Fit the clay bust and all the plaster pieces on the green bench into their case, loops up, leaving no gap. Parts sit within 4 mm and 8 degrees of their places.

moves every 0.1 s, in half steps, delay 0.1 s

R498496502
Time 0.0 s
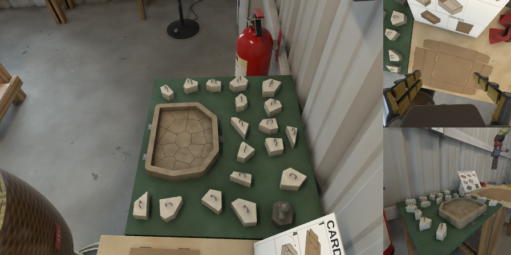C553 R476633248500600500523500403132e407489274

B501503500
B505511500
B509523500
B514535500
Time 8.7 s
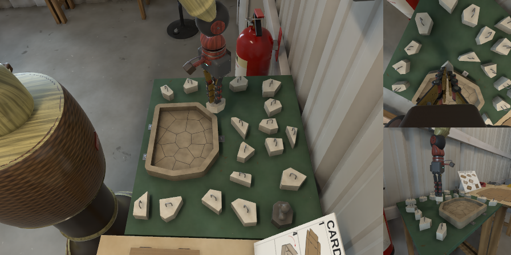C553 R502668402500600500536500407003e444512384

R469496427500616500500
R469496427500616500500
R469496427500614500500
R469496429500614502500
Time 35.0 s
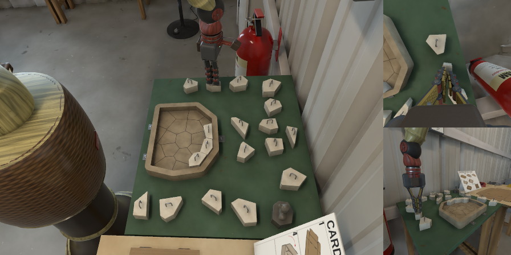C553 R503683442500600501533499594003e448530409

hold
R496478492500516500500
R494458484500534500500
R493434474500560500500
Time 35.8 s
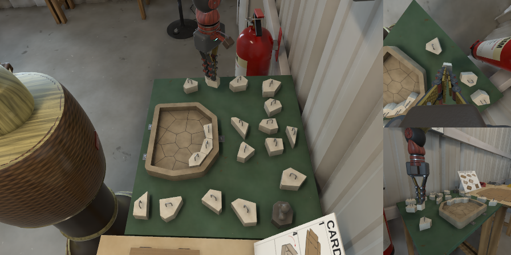C553 R501668434501600501584499554003e442517402

R491492456500608502500
R487498454500608502500
R489496456500610500500
R487496454498610500500
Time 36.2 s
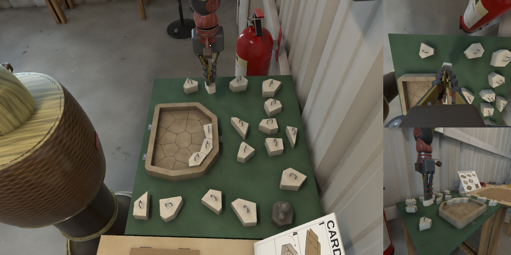C553 R500667426500600501598500481003e441515397

R487496454498608500500
R489496456500608500500
R489496456500608500500
R489496454500610500500
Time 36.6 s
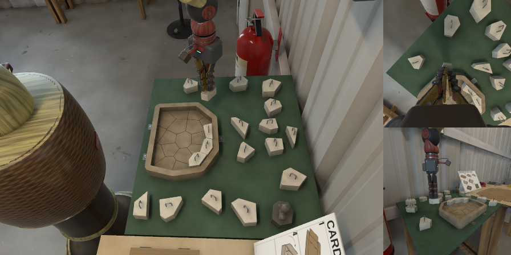C553 R498667417500600500558500419003e441513393

R487496454500610500500
R489496456500608500500
R489496456500608500500
R489496456500610500500
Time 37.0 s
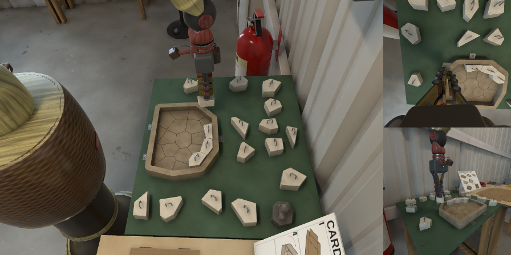C553 R496667409500600500495500400003e440512389

R489498460500608500500
R491502464500602500500
R491508472500594500500
R494512480500572500500
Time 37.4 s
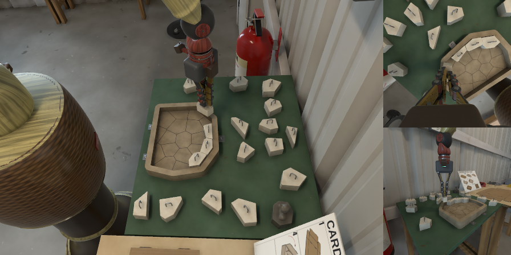C553 R494668401500600500423500436003e440511384

R496514488500546500500
R498510494500522500500
R496506496500508500500
R498500498
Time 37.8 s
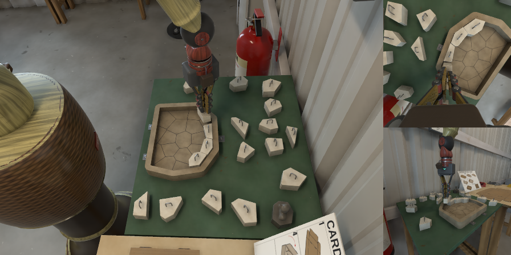C553 R494671399499600500408499461003e441512384

hold
hold
hold
R498502498500502500500
R498508498
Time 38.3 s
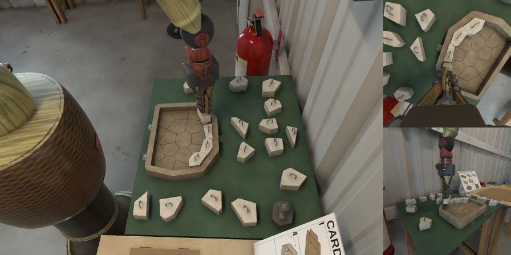C553 R494671399499600500408499462003e442513384

R498516498
R498522498
R500526496
R502526496
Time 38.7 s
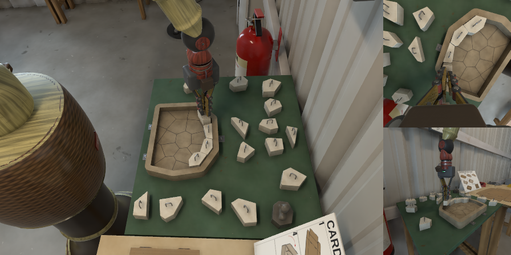C553 R494676399499600500407499463003e444516385

R502518498
R500512498500502498512
R500504498
hold
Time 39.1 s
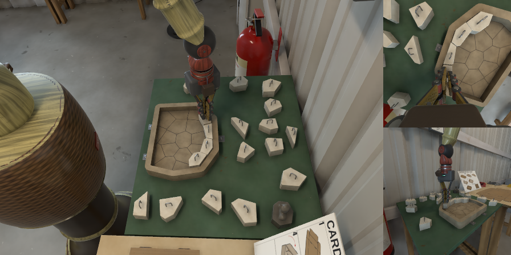C553 R494680399499600500407499463003e446519385

hold
hold
hold
hold
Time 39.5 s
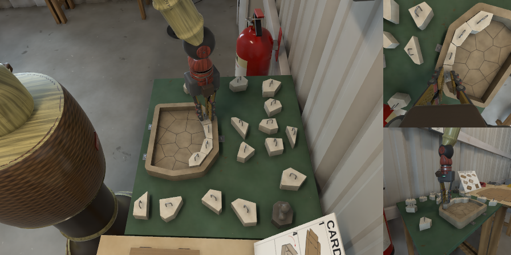C553 R495680399500600500407500463018e446519385

hold
R498482498
R500468498502498500500
R510456496502492500500
R522460492500482502500
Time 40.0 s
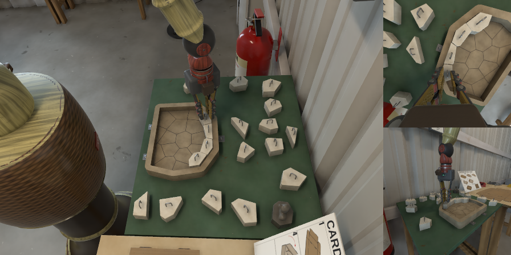C553 R495676399500600500407500462018e444516384

R558472487500464500500
R590488484500446500500
R618498478500430500500
R628500479500420500500
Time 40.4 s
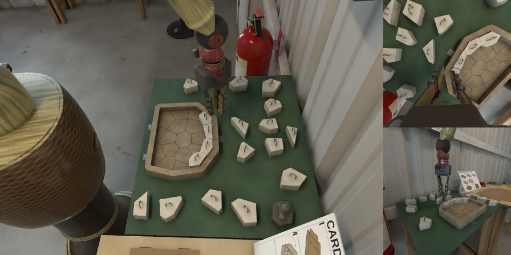C553 R508672397499600500422500438018e450520382

R628498477500418500500
R622496478500418498500
R604500480500420498500
R582506484500426498500
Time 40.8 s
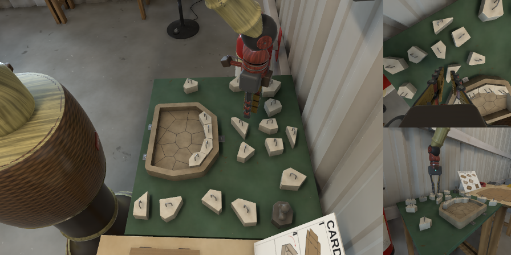C553 R535672393498600500468500405018e461532379

R554514489500444498500
R532516493500464496500
R512512496500482496500
R502504498
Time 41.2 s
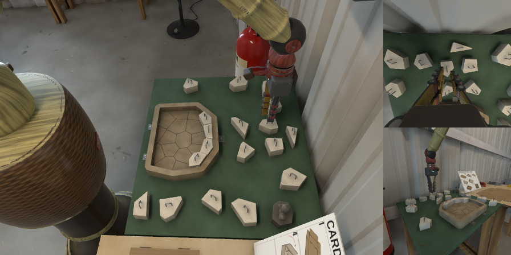C553 R545676391499600500503500400018e466539379

R498498500
R498498500
R500498500500500500500
hold
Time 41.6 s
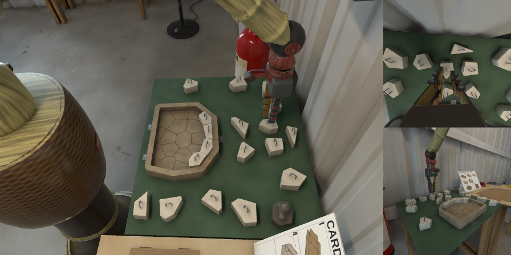C553 R545676391500600500504500400018e466539379

hold
hold
hold
hold
R496512500
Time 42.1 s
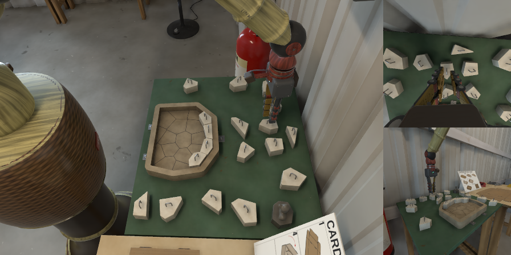C553 R546676391499600500504500400018e466539379

R496526500500500500482
R496530500
R498522498
R498510498
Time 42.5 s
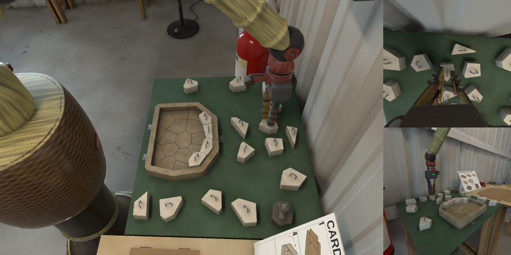C553 R546681392499600500504500400017e467543379

hold
Re510506504
hold
hold
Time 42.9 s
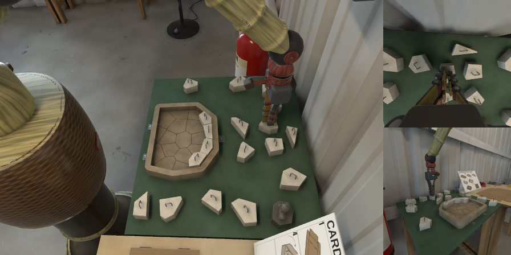C553 R546682391499600500504500400003e468543379

hold
hold
hold
hold
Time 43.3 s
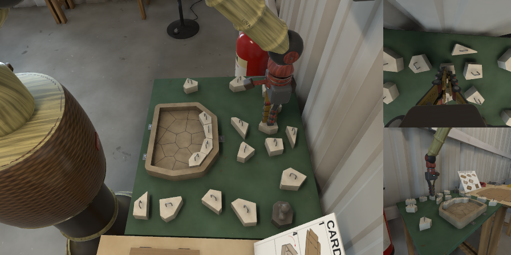C553 R546683391499600500504500400003e468543379

hold
R496494500
hold
hold
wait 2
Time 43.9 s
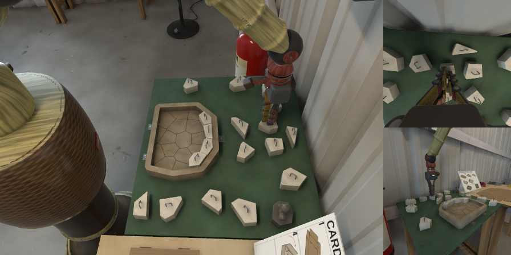C553 R545682392499600500504500400003e468543379

R494478500500494500500
R486456502500482500500
R466428507500458498500
R442418513500434500500
R426424521500410500500
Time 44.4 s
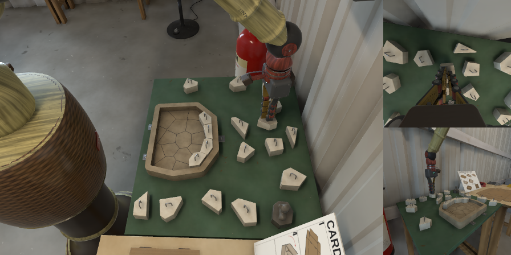C553 R541673393501600500524500403003e461531380

R415442524500394502500
R409470524500388502500
R412488524500388502500
R409500524498388502500
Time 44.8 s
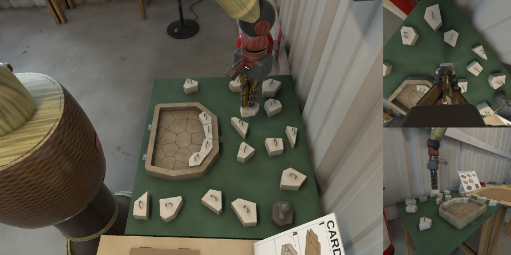C553 R527664397501600500577499436003e453520381

R412498524498386502500
R409496524500386502500
R408496522500386502500
R410496522500386502500
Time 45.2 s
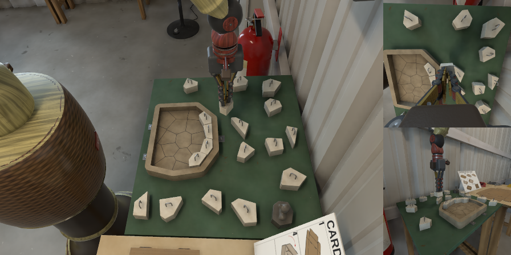C553 R506664402500600500598500519003e442511385

R414496520500388502500
R424496518502390502500
R434500515502396502500
R454508511502414502500
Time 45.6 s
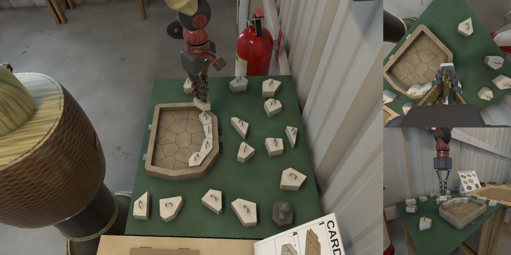C553 R490664407500600500556500583003e435507388

R470520505500438500500
R484526502500466500500
R492526500500486500500
R498516498
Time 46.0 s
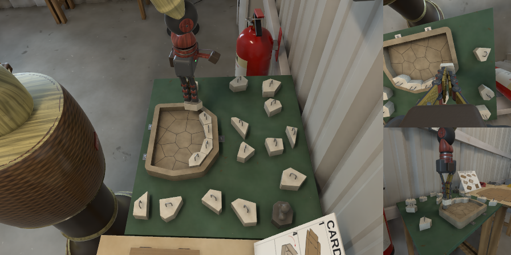C553 R484669408500600500521500598003e436509390

R498508498
hold
R496498498
hold
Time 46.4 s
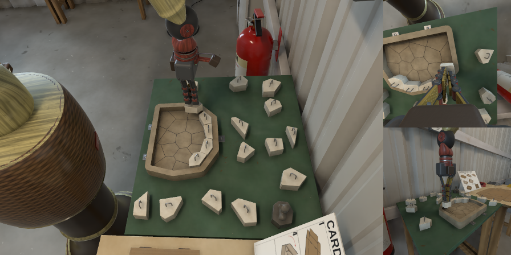C553 R484671408499600500520500598003e437510390

hold
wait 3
R500498496
hold
hold
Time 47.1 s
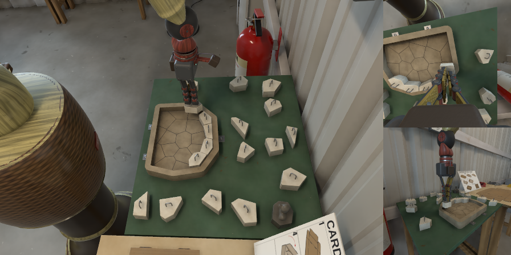C553 R485671408500600500521500598003e437510390

hold
R498500496
R498506496500498500500
R498518496
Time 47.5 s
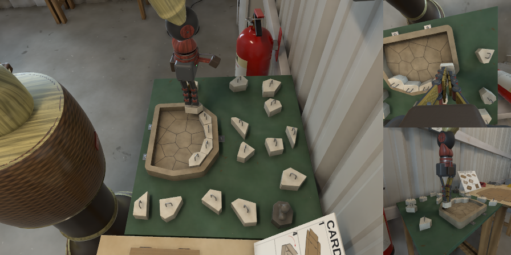C553 R484672408499600500520500598003e438511390

R498524498
R500526500
R502524500
R502518500
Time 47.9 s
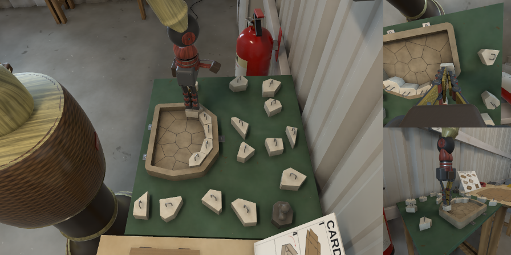C553 R485677408499600500520500598003e440514391

R500512498502500500512
R500504498
hold
R498496498500500498500
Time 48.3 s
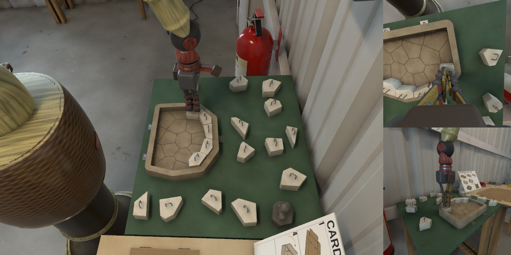C553 R485680408499600501520500598007e442517391

R498498498
hold
hold
hold
R498480498
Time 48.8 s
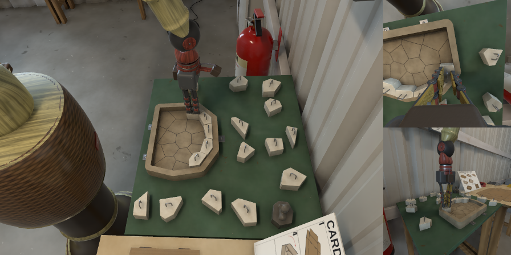C553 R485680408500600500520500598018e442517391

R498466496500502500500
R496456492500510500500
R488462482500524500500
R483474464500552500500
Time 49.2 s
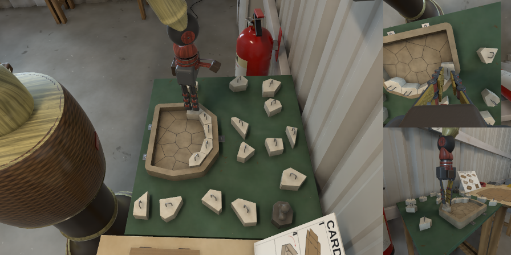C553 R485673407500600500527500596018e438512389

R475488445500578502500
R469496431500596502500
R465496427500606500500
R461498425500612500500
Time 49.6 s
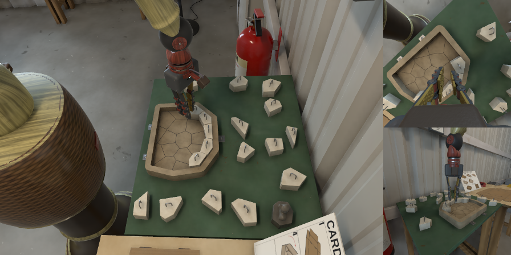C553 R480672397500600501572500570018e436509384

R461496425500614500500
R462496423498612502500
R462498423498612502500
R464498423498612502500
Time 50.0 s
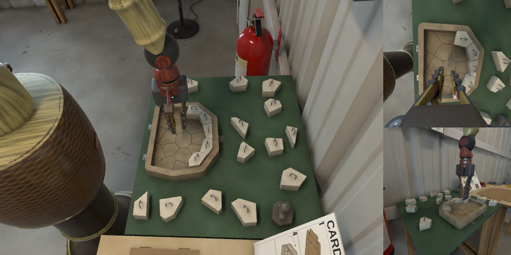C553 R473672382500600501600500498018e434506376

R463496425498614500500
R463496425498612500500
R461498425500612500500
R462498423500612500500
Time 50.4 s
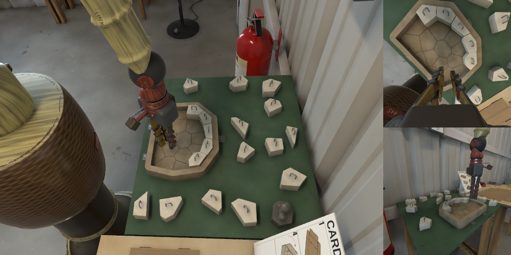C553 R466672366500600501568500427018e431504366

R462498423498614502500
R463496425498612502500
R463498425498612502500
R461496425498612500500
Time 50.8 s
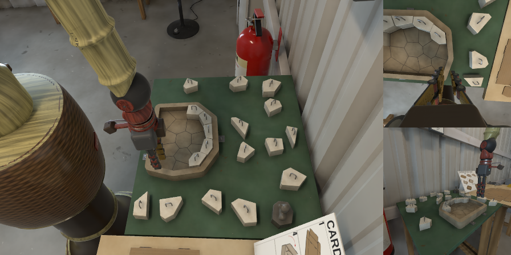C553 R458672349500600501486501401018e428503354

R461496425498612500500
R463496427498612500500
R465498431500612502500
R469504441500608502500
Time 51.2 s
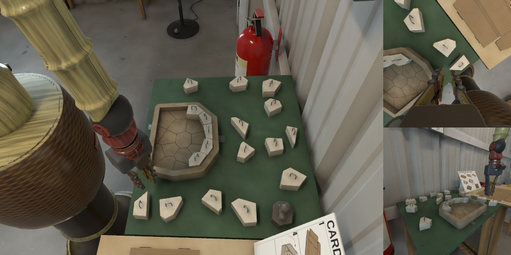C553 R452672336500600501426501433018e424502346

R475508451498600502500
R483516468498576502500
R490518482498550500500
R494514492498526500500
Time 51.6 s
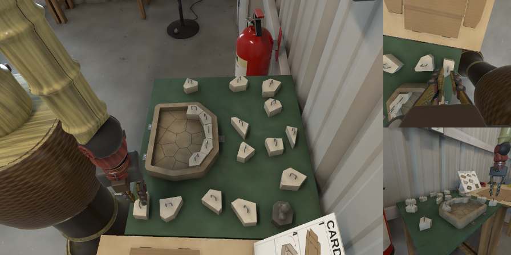C553 R447674327499600501401500490018e423504338

R496506498
hold
hold
hold
